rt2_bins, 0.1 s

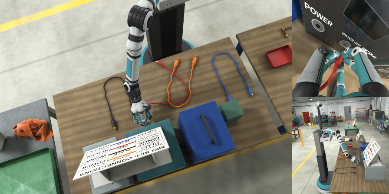R 665 -401 78, 80 -2 -59, -21 -94 -25, 14, tips 0 -15 143, 14 -5 142, 8 11 142, -8 15 143, -17 -7 143. Base. Camera 1017 -366 1490, -34 2 -94, 33 94 -10

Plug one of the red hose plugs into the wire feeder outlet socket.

0 131 128 128 128 126 129 255 128 128 128 127 128 128 128 128 128 128 128 128 129 128 127 128 128 128
